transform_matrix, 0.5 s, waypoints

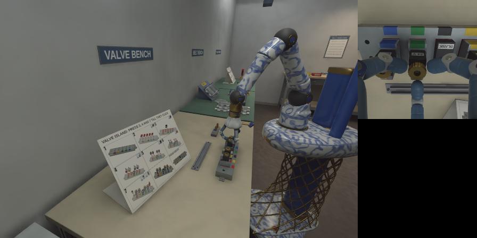R 436 23 96, 0 0 -100, 87 50 0, 29, tips 0 -23 133, 20 11 133, -19 11 132. Base. Camera 834 800 565, -12 -92 -38, -99 13 1
matrix: -0.500 0.866 0.003 0.436 0.866 0.500 -0.001 0.023 -0.003 0.002 -1.000 0.096; gripper: 0.029; thumb: 0.000 -0.023 0.133; index: 0.020 0.011 0.133; middle: -0.019 0.011 0.132
base: 0.000 0.000 0.000

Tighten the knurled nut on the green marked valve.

matrix: -0.998 -0.068 0.004 0.436 -0.068 0.998 0.002 0.023 -0.004 0.001 -1.000 0.095; middle: -0.020 0.011 0.133
